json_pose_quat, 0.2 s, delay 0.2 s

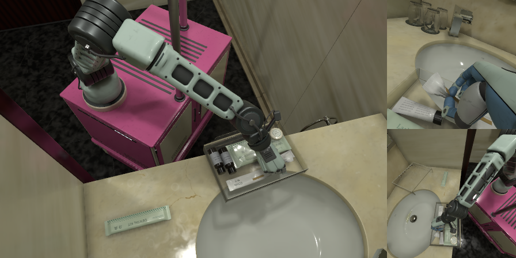R 288 713 47, -31 30 -90, 63 78 5, 0, tips 14 30 90, 16 45 92, 5 36 61, -8 34 54, -18 33 49. Camera 677 634 817, -41 -24 -88, -51 86 0
{"arm": {"position": [0.288, 0.713, 0.047], "rotation": [0.199, -0.321, -0.921, -0.095], "gripper": 0.000, "thumb": [0.014, 0.030, 0.090], "index": [0.016, 0.045, 0.092], "middle": [0.005, 0.036, 0.061], "ring": [-0.008, 0.034, 0.054], "little": [-0.018, 0.033, 0.049]}}

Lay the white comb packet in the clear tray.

{"arm": {"position": [0.275, 0.724, 0.032], "rotation": [0.197, -0.323, -0.921, -0.095], "gripper": 0.001, "thumb": [0.014, 0.032, 0.089], "index": [0.016, 0.043, 0.090], "ring": [-0.008, 0.034, 0.053], "little": [-0.018, 0.033, 0.048]}}
